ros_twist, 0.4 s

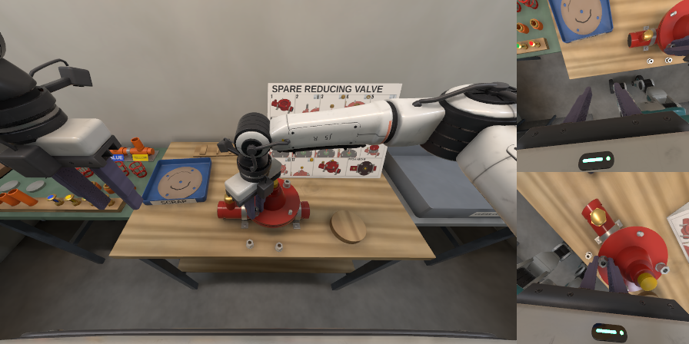R 395 9 124, 0 0 -100, 69 -73 0, 21. L 329 270 278, 0 0 -100, 0 -100 0, 55. Base. Head 0 48. Camera 149 0 562, 67 0 -74, 0 -100 0

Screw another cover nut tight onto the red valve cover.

right_twist: {linear: {x: 0.001, y: -0.001, z: 0.000}, angular: {x: 0.00, y: 0.00, z: -0.21}}
right_gripper: {position: 0.000}
left_twist: {linear: {x: 0.000, y: 0.000, z: 0.000}, angular: {x: 0.00, y: 0.00, z: 0.00}}
left_gripper: {position: 0.055}
cmd_vel: {linear: {x: 0.000, y: 0.000}, angular: {z: 0.000}}
head: {pan: 0.00, tilt: 0.00}
